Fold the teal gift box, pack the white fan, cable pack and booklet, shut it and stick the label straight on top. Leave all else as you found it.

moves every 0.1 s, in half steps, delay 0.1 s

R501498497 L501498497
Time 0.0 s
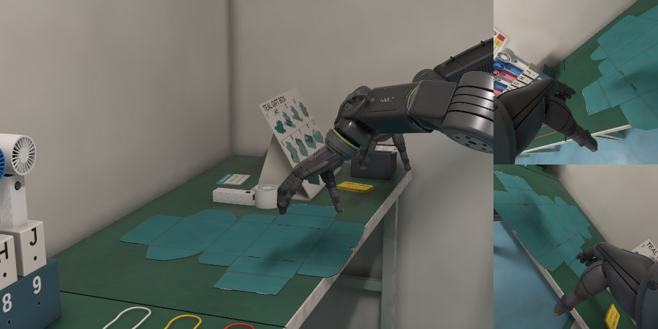C514 R575613682500600500400500508081t513490603i518589604m503590605r489590602l476588586e668542691 L526607588500600500600500492080t513510603i518411604m503410605r489410602l476412586e580553517

R501496497 L501496497
R502488499e498492501 L501490497e499492503
R502478499e498480501 L502480499e498482501
R504466499e498468501 L504466499e498468501
R503456497e496456501 L503456497e498458501
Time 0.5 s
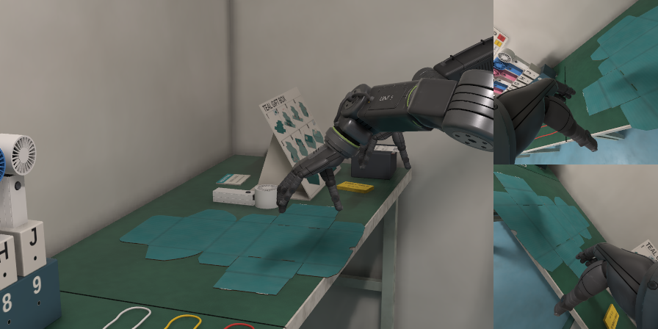C514 R575611682500600500400500508081t513490603i518589604m503590605r489590602l476588586e668541691 L526606588500600500600500492080t513510603i518411604m503410605r489410602l476412586e580552517

R503444497e498448501 L503444497e500448500
R501434497e500444500 L501434497e501442502
R501430497e502444499 L501430497e501442502
R501434497e501446502 L502434499e501444502
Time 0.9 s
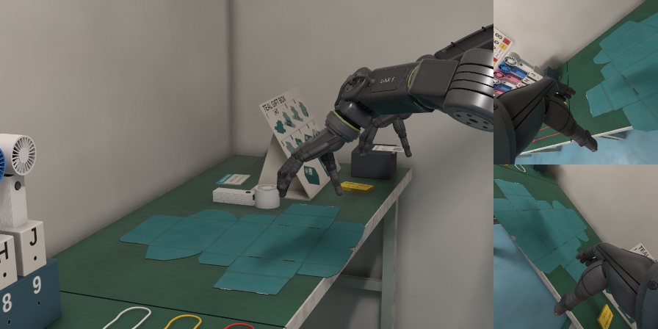C514 R575603682500600500400500508081t513490603i518589604m503590605r489590602l476588586e668534691 L526598588500600500600500492080t513510603i518411604m503410605r489410602l476412586e581544517

R502438499e499446503 L502440499e501444502
R502442499e498444501 L501442497e498444501
R502442499e498444501 L501442497e500444500
R503444497e498444501 L503444497e498446501
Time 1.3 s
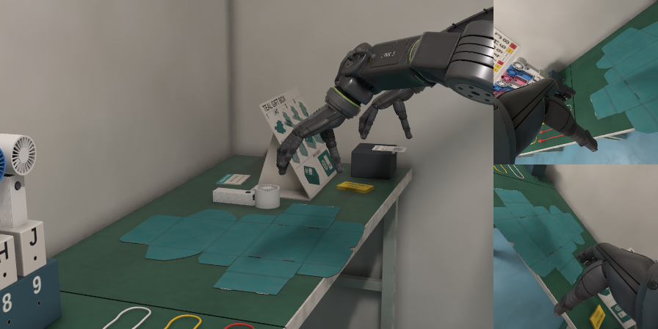C514 R575593682500600500400500508081t513490603i518589604m503590605r489590602l476588586e669525691 L526588588500600500600500492080t513510603i518411604m503410605r489410602l476412586e581535517

R503442497e498444501 L503442497e498446501
R503442497e496444501 L503444497e498446501
R501440497e496444501 L501442497e499444503
R501442497e496444501 L501444497e499444503
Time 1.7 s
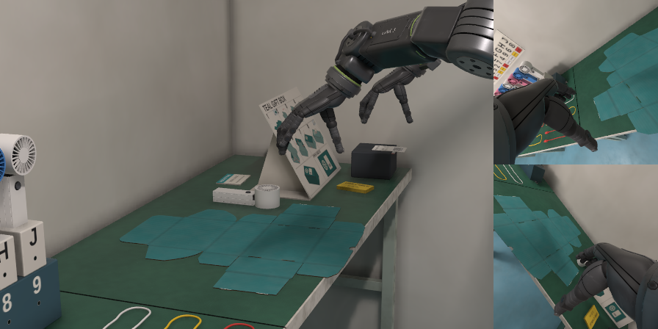C514 R575584682500600500400500508081t513490603i518589604m503590605r489590602l476588586e669516691 L526579588500600500600500492080t513510603i518411604m503410605r489410602l476412586e581526517

R502442499e498444501 L502440499e499444503
R504444499e498444501 L504442499e499446503
R504442499e498444501 L504442499e498446501
R503440497e496444501 L503442497e498444501
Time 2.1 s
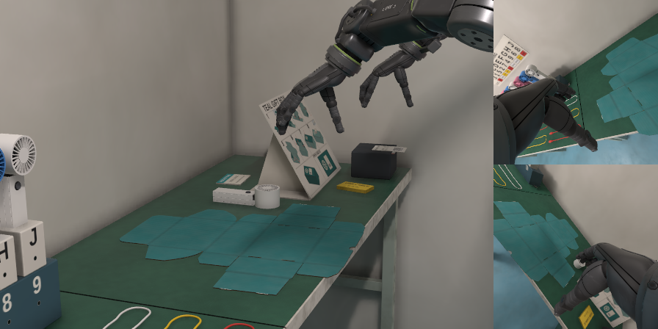C514 R575575682500600500400500508081t513490603i518589604m503590605r489590602l476588586e669507691 L526570588500600500600500492080t513510603i518411604m503410605r489410602l476412586e581517517

R501440497e496442501 L501442497e498442501
R501440497e496442501 L501440497e501442502
R501442497e496444501 L501442497e499444503
R503442497e498444501 L503442497e501444502
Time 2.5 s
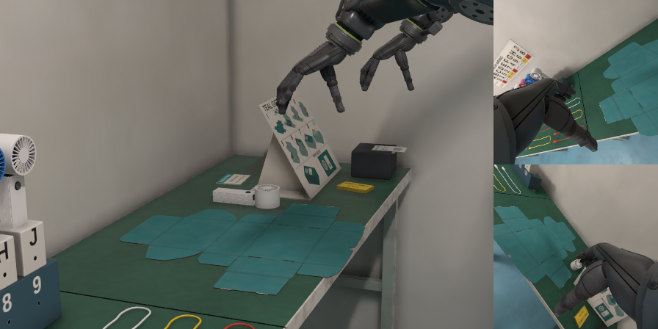C514 R575566682500600500400500508081t513490603i518589604m503590605r489590602l476588586e669498691 L526561588500600500600500492080t513510603i518411604m503410605r489410602l476412586e581507517

R503442497e498446501 L503444497e498446501
R503444497e496446501 L503444497e498446501
R503442497e496444501 L501442497e498446501
R502446499e494444502 L501444497e499446503
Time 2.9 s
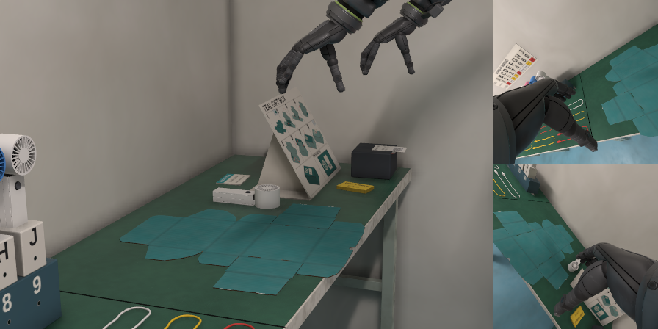C514 R575557682500600500400500508081t513490603i518589604m503590605r489590602l476588586e669489691 L526552588500600500600500492080t513510603i518411604m503410605r489410602l476412586e581498517

R502452499e493444503 L501452497e497448503
R502462499e493452503 L503462497e496456501
R503474497e494468502 L504474499e498472501
Le499486503
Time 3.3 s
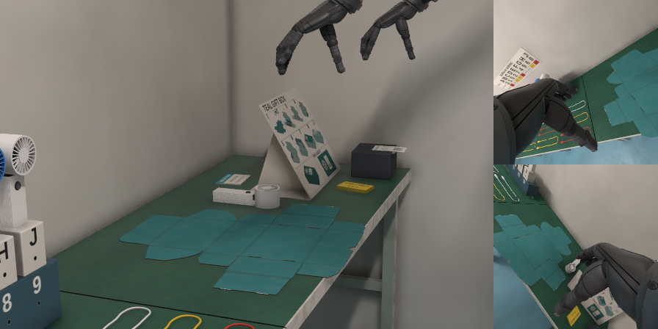C514 R575550682500600500400500508081t513490603i518589604m503590605r489590602l476588586e668480691 L526544588500600499600500492080t513510603i518411604m503410605r489410602l476412586e580490517

hold
hold
hold
hold
